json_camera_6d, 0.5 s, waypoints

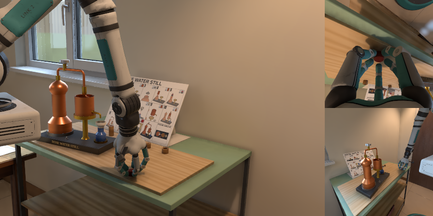R -104 209 1109, 3 88 47, -45 -41 79, 30, tips 0 -23 147, 23 -8 146, 13 18 147, -14 19 146, -21 -7 146. Base. Camera 492, 3 -97 -23
{"arm": {"position": [-0.104, 0.209, 1.109], "rotation": [-0.893, 0.233, -0.385, -0.450, -0.413, 0.792], "gripper": 0.030, "thumb": [0.000, -0.023, 0.147], "index": [0.023, -0.008, 0.146], "middle": [0.013, 0.018, 0.147], "ring": [-0.014, 0.019, 0.146], "little": [-0.021, -0.007, 0.146]}, "base": [0.000, 0.000, 0.000]}

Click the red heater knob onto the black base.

{"arm": {"position": [-0.105, 0.214, 1.110], "rotation": [-0.893, 0.234, -0.385, -0.450, -0.412, 0.792], "gripper": 0.008, "thumb": [0.000, -0.010, 0.142], "index": [0.008, -0.002, 0.141], "middle": [0.004, 0.005, 0.140], "ring": [-0.004, 0.006, 0.141], "little": [-0.005, -0.001, 0.140]}, "base": [0.000, 0.000, 0.000]}
